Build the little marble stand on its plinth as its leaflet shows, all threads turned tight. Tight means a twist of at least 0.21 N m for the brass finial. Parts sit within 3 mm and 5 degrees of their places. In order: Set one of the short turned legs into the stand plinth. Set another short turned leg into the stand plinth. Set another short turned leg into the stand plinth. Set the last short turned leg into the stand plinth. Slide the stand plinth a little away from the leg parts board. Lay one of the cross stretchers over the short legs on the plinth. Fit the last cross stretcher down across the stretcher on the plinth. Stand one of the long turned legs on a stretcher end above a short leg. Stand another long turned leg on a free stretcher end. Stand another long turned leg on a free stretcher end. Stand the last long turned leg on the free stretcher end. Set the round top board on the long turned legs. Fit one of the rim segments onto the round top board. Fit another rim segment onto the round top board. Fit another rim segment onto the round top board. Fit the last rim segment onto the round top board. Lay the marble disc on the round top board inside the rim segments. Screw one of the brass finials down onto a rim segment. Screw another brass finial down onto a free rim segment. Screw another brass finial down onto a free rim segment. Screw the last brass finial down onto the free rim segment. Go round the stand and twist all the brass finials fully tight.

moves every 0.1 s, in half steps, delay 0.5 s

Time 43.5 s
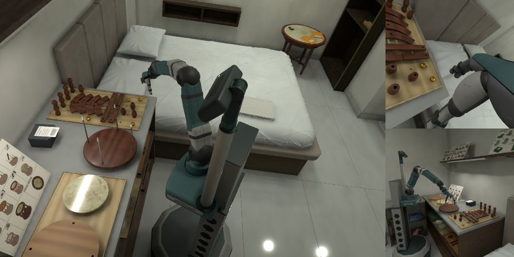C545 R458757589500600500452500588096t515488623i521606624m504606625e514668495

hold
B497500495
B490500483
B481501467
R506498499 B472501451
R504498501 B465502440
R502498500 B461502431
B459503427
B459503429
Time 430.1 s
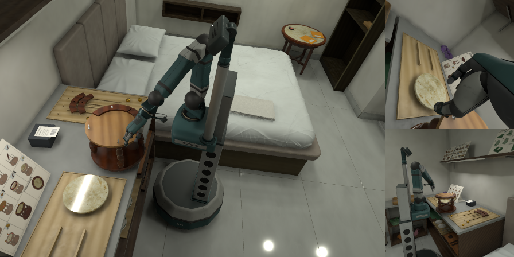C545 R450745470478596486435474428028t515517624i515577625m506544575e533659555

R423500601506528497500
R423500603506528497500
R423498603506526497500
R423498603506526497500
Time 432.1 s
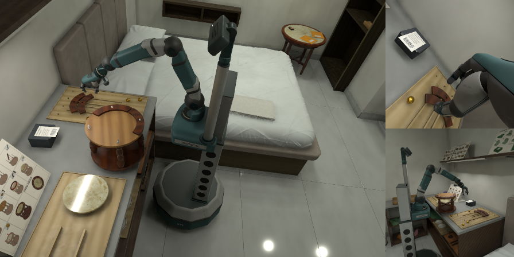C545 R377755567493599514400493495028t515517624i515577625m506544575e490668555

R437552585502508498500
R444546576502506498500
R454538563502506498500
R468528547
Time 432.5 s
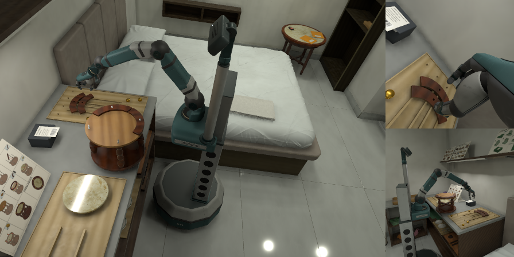C545 R364766585497599515400497502028t515517624i515577625m506544575e474680563

R480518529
R492508513
hold
R500500502500500500500
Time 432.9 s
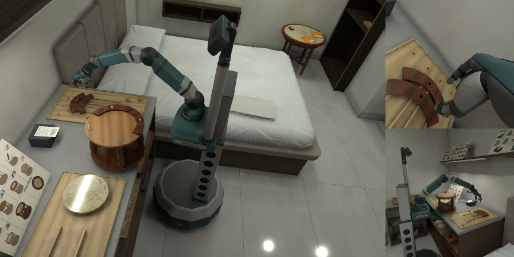C545 R353775600501599516400500507028t515517624i515577625m506544575e462695570

hold
hold
R500508498
R498520498
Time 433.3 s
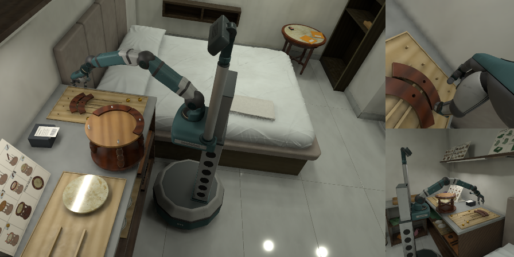C545 R350778603501599516400500508028t515517624i515577625m506544575e460699572

R497544496
R497562494
R497572490
R497568492
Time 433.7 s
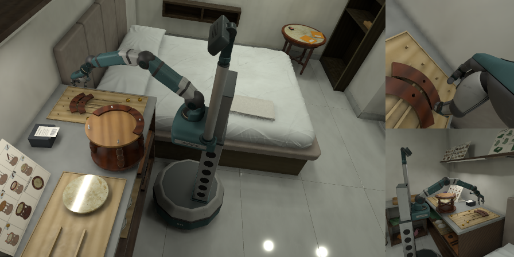C545 R350778604501599516400500508028t515517624i515577625m506544575e459700572

R497552494500500500500
R497534496
hold
R500504498
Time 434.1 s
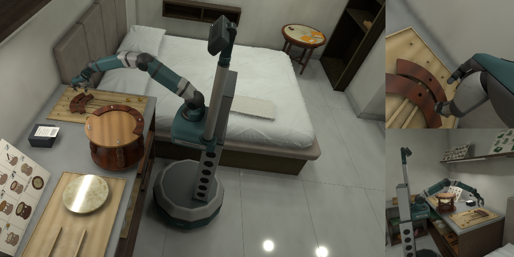C545 R350790602502599516400500508028t515517624i515577625m506544575e457705572

hold
hold
R500508500
R500516500
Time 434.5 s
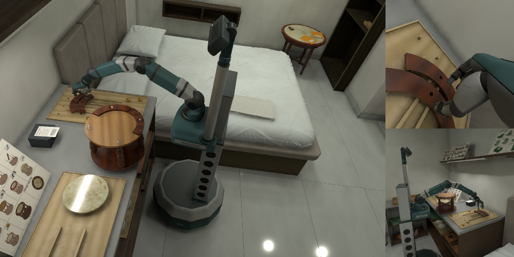C545 R349798602502599516400500508028t515517624i515577625m506544575e455709572

R500530500
R498540500
R498544500
R498538500
R500528500
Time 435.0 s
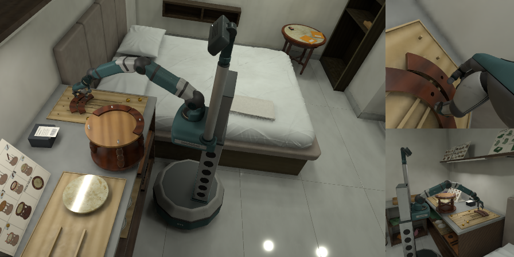C545 R349799601501599516400500508028t515517624i515577625m506544575e454709572

R500518500
R500512500
hold
hold
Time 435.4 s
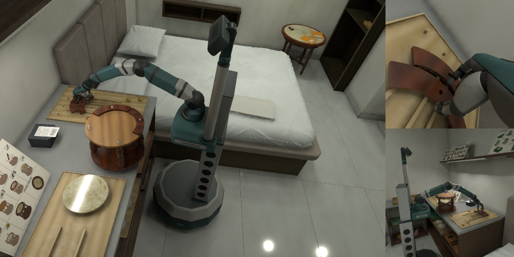C545 R349808601502599515400500508028t515517624i515577625m506544575e452714573

Rt500505500i500495500
hold
Rt500505500i500495500
Rt500504500i499500500
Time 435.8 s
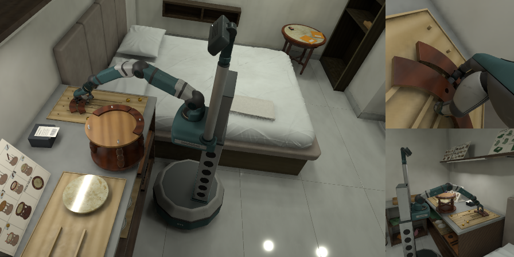C545 R349810601501599516400500508028t515517624i515577625m506544575e452716573

Rt501510498i501490498m500500498
Rt502520495i503479495m500500497
Rt502529491i504470490m500500497
Rm500500497
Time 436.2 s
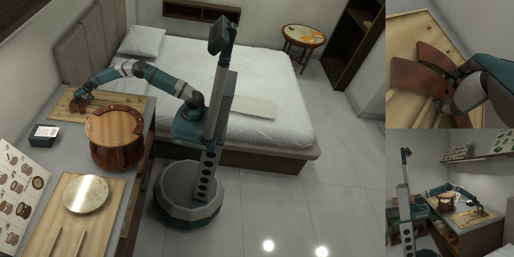C545 R349810601501599516400500508023t515520625i515573625m506544575e452716573

Rt502529491i504470490m500500497
Rm500500497
Rm500500497
hold
Rt504529490m500500497
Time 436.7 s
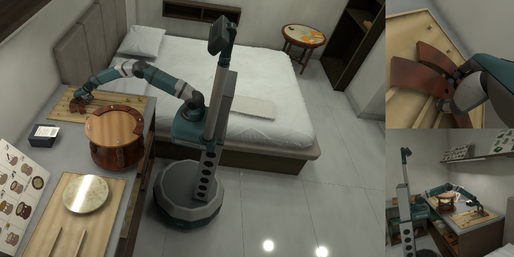C545 R349810601501599516400500508020t515523624i515572625m506544571e452716573

R500498500
R500490500m500500497
R500476500
R503456495500500500500
